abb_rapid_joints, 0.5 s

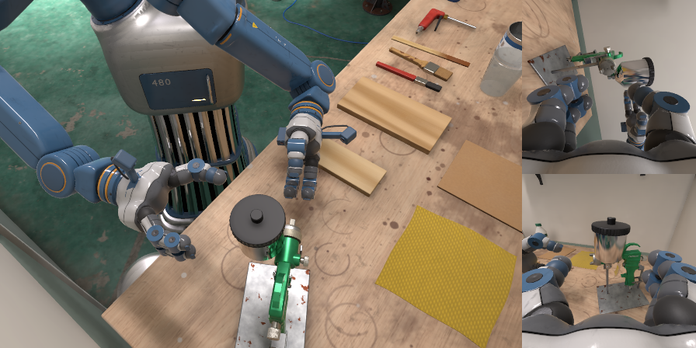R joints 25 77 47 74 62 32 -51, 672 66 213, 45 89 5, 89 -45 -5, 92, tips 0 -58 116, 15 56 118, -15 57 118. L joints -28 83 -70 115 -9 -97 -140, 605 226 164, 96 -29 -3, -1 -15 99, 46, tips 0 35 116, 15 -34 117, -15 -34 117. Torso joints 253. Camera 946 128 687, -56 6 -83, 12 99 -1
T_ROB_R: MoveAbsJ [24.8,77.2,47.1,74.1,61.8,31.7,-51.3], vmax, fine, tool0;
T_ROB_R: g_MoveTo 92.2;
T_ROB_R: Set_thumb [0.0,-58.3,116.1];
T_ROB_R: Set_index [15.1,56.5,117.6];
T_ROB_R: Set_middle [-15.5,56.5,117.7];
T_ROB_L: MoveAbsJ [-28.5,83.4,-69.7,114.6,-8.6,-97.2,-140.1], vmax, fine, tool0;
T_ROB_L: g_MoveTo 45.9;
T_ROB_L: Set_thumb [0.0,34.9,115.8];
T_ROB_L: Set_index [15.2,-33.6,117.4];
T_ROB_L: Set_middle [-15.2,-33.5,117.2];
Set_torso [252.5];

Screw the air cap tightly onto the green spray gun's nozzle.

Stop;
